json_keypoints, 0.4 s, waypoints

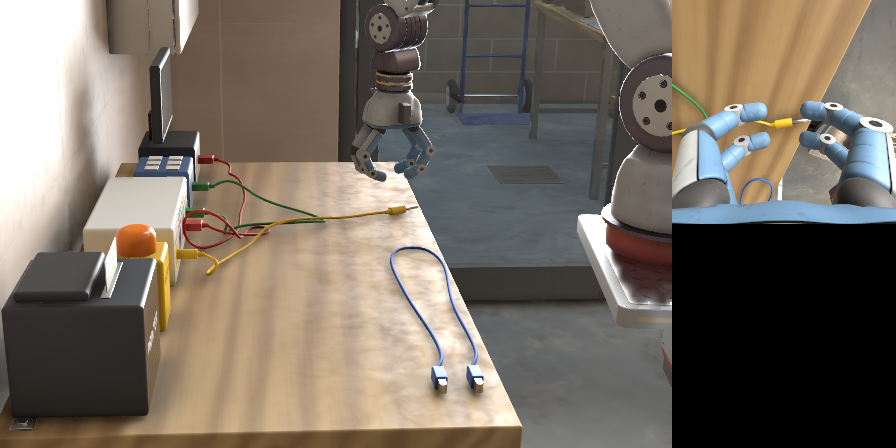R 672 -318 54, 1 0 -100, -89 -46 -1, 32, tips 18 -24 131, 18 24 131, -18 24 130, -18 -24 130. Base. Camera 635 1332 536, 7 -94 -32, -100 -8 1
{"arm": {"points": [671.4, -318.6, 173.7, 695.6, -306.0, 53.9, 649.2, -330.3, 53.4], "thumb": [18.4, -24.1, 130.5], "index": [18.4, 24.3, 131.0], "middle": [-18.4, 24.3, 130.5], "ring": [-18.4, -24.0, 130.3]}, "base": [0.0, 0.0, 0.000]}

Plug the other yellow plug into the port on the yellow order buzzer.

{"arm": {"points": [666.0, -324.9, 155.7, 690.9, -315.2, 35.8, 641.9, -334.9, 35.7], "thumb": [18.4, -23.6, 130.5], "index": [18.4, 25.0, 130.8], "middle": [-18.4, 24.8, 131.0], "ring": [-18.4, -23.9, 130.3]}, "base": [0.3, 0.0, 0.000]}
